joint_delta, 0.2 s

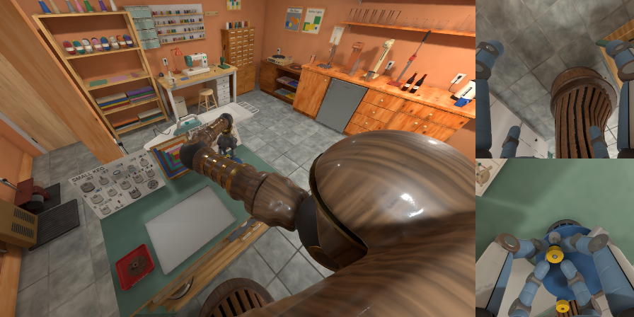R joints -16 75 99 67 -79 -76 121, 776 -456 1008, 0 0 -100, -100 -9 0, 34, tips 0 -27 178, 27 -1 178, 1 27 178, -27 1 178. L joints 2 -48 51 122 35 -87 150, 50 563 867, 0 0 -100, 97 23 0, 195, tips 0 110 179, 110 0 179, 0 -110 179, -110 0 179. Torso joints 545. Base. Head -36 46. Camera 99 -47 1790, 56 -41 -72, -59 -81 0

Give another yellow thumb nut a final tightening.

R501500499498499499497504t500498501i501500501m499502501r499500501 B500500500
